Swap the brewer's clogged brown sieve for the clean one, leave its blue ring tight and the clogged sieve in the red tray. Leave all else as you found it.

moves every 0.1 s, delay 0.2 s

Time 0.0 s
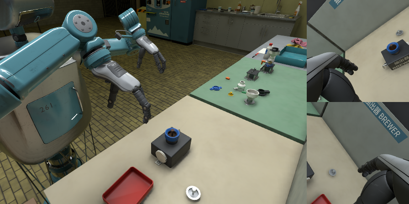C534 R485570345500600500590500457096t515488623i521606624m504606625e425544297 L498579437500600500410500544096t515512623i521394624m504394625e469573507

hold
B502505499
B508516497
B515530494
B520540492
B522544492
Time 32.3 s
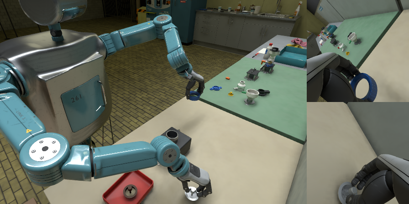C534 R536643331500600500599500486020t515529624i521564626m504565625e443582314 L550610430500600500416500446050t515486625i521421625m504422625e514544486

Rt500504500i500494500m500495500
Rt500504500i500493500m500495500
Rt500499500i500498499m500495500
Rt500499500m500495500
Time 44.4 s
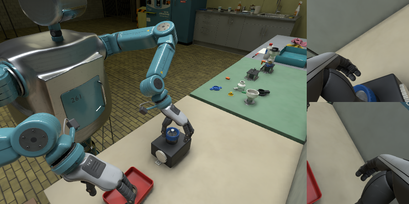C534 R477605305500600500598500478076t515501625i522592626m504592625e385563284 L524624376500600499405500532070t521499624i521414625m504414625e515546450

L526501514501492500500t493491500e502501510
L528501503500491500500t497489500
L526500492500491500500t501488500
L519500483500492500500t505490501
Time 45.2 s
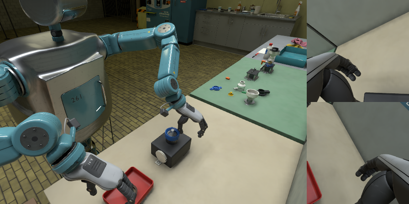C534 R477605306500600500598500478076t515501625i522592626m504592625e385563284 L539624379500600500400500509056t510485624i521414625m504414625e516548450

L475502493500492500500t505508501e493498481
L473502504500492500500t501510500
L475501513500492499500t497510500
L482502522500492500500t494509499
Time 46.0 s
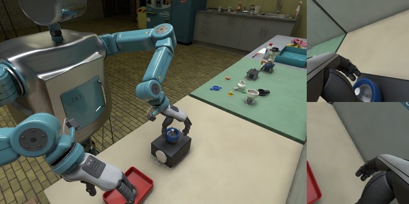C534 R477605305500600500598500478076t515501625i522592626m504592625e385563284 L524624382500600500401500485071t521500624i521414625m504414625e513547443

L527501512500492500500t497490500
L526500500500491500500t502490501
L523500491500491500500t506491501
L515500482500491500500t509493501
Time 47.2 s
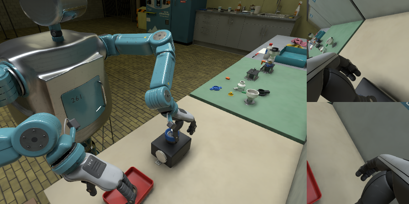C534 R477605305500600500598500478076t515501625i522592626m504592625e385563284 L530625378500600499413500451056t525486624i521414625m504414625e511551434

Lt494502499
Lt497497500
L500500500
Lt500496500i500503500m500503500
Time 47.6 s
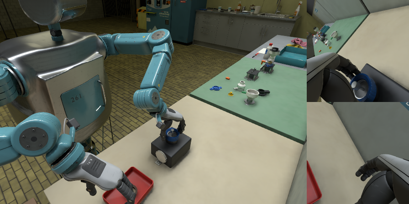C534 R477605306500600500598500478076t515501625i522592626m504592625e385563284 L521625380500600500415500447067t515496624i521414625m504414625e510551433

Lt500492500i500508500m500508500
Lt500488500i500512500m500512500
L500501500500501500500t500487500i500511500m500511500
L500500500500504500500t501491499i500505499m501501499
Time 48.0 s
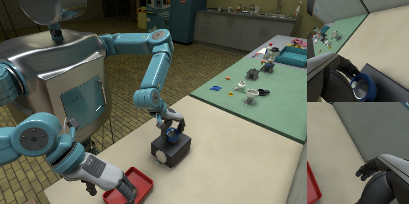C534 R477605306500600500598500478076t515501625i522592626m504592625e385563284 L521625380500600500415500447056t515490624i521419625m504419625e510551433

L499500499500512500500t502476496i499513498m501505498
L500501499500522500500t502462491i499523495m501510497
L501500499500535500500t501463490i499525495m501512497
L501500499500543500500t501461488i500528493m501515496e510488531
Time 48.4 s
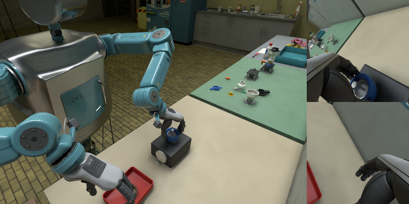C534 R477605306500600500598500478076t515501625i522592626m504592625e385563284 L521625380500600500409500458051t517486624i521420625m504420625e510550434

L501500499500541500500
L501500499500534500500t500461488
L500500498499527500500
L500500498499521500500e503495517
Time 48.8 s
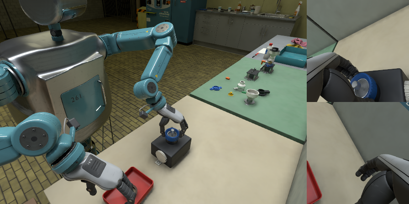C534 R477605306500600500598500478076t515501625i522592626m504592625e385563284 L521625380500600501401500511049t520486624i520420625m503423625e514546445

L500500499500513500500t493461488
Lt490461488m502512497
hold
Lt488462488
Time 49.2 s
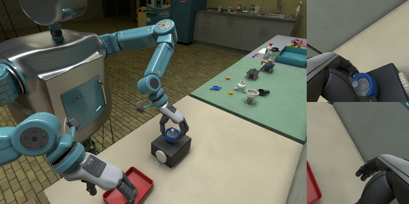C534 R477605306500600500598500478076t515501625i522592626m504592625e385563284 L521625380500600500406500533048t524485624i520421625m502423625e515545452

Lt495471493i501521496m502509498
L500500498500502500500t496490499i500507499m501503499
L500500498500501500500t500501500i500499500m500499500
Lt499501500i500499500
L500499499499500500500t499501500i500498500m500498500
L500499500499499500500t500501500i500498500m500498500
L500498500500498500500t499506500i500494500m500495500
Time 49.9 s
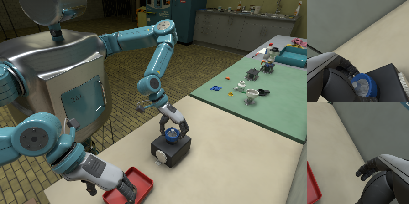C534 R477605306500600500598500478076t515501625i522592626m504592625e385563284 L521625380500600500406500533052t525488624i520419625m502421625e515545452

L500490500t494511500i500489500m501489500
L500479499t493511500i501489500m502488500
L500467500t493507500i501494500m502492500
L500460501t496502500i501499500
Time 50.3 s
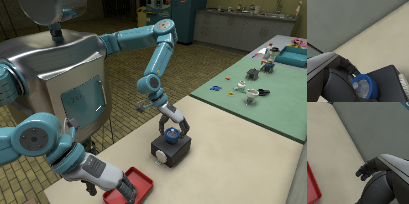C534 R477605306500600500598500478076t515501625i522592626m504592625e385563284 L521624380500600500405500531063t523493624i520413625m502416625e515544452

L500462500e494478508
L500469500t499499500e494481506
L500482500
hold
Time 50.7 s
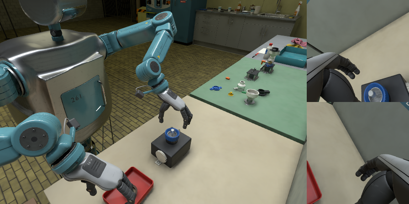C534 R477605306500600500598500478076t515501625i522592626m504592625e385563284 L521608380500600500405500531077t516499624i521407625m504408625e513536455

Lt499500500
hold
hold
hold
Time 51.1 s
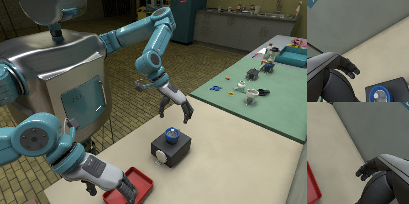C534 R477605306500600500598500478076t515501625i522592626m504592625e385563284 L521604380500600500405500531076t516499624i521408625m504408625e512533456

hold
hold
hold
hold
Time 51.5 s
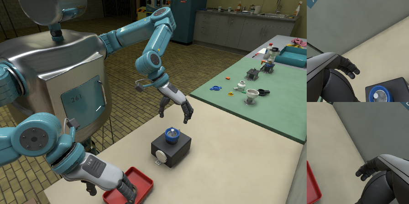C534 R477605306500600500598500478076t515501625i522592626m504592625e385563284 L521604380500600500405500531076t515499624i521408625m504408625e512533456

hold
hold
hold
hold
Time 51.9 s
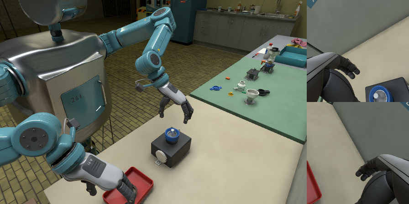C534 R477605306500600500598500478076t515501625i522592626m504592625e385563284 L521604380500600500405500531076t515499624i521408625m504408625e512533456

done
